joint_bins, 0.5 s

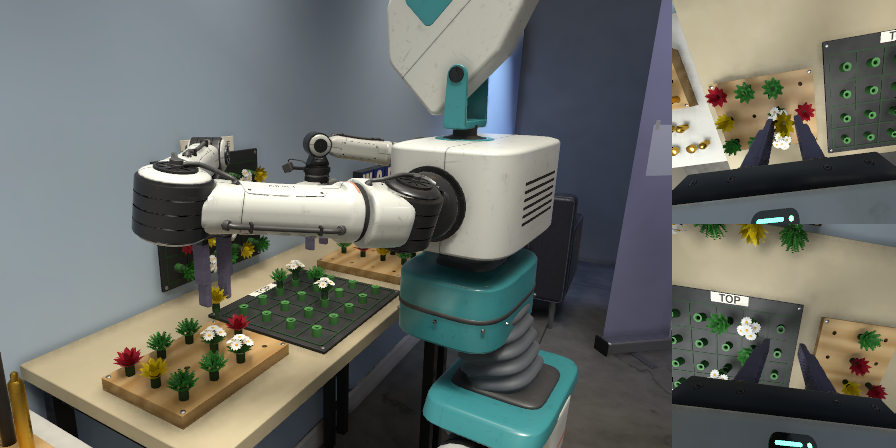R joints 88 28 -80 84 87 -98 50, 519 -133 109, 1 1 -100, 10 -100 -1, 53. L joints 106 64 -98 114 99 -93 55, 409 296 129, 0 1 -100, 9 -100 -1, 37. Torso joints 364. Base. Camera -281 837 489, 58 -77 -25, -80 -60 0

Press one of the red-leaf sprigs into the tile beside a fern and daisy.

125 165 132 146 129 126 108 105 123 59 133 111 134 138 179 69 128 128 128 128
